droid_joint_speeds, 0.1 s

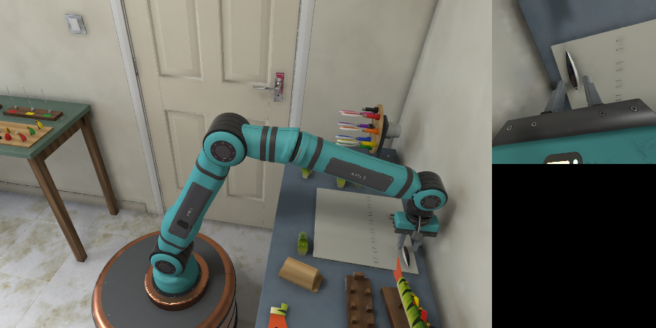R joints -2 19 86 0 72 -90, 854 26 48, 6 0 -100, -100 -3 -6, 33. Base. Camera 518 -733 875, -18 77 -61, 97 22 0

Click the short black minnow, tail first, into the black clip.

[0.02, -0.01, 0.14, 0.02, -0.21, -0.11, 0.70, 0.000, 0.000, 0.00]
